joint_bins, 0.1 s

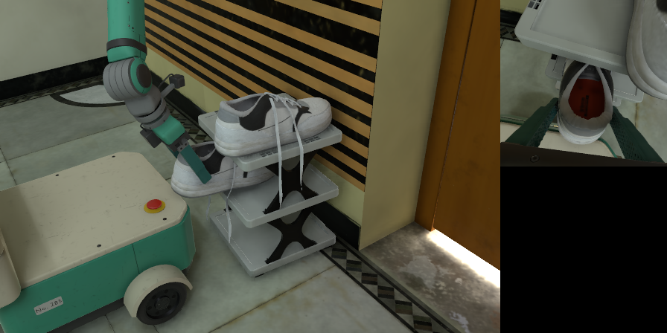R joints 134 -26 -9 67 19 -58 40, 174 -83 267, 42 2 -91, 5 -100 1, 86. Camera -215 -977 885, 43 72 -54, 84 -54 -5

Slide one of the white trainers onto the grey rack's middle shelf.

128 129 127 124 131 130 127 151
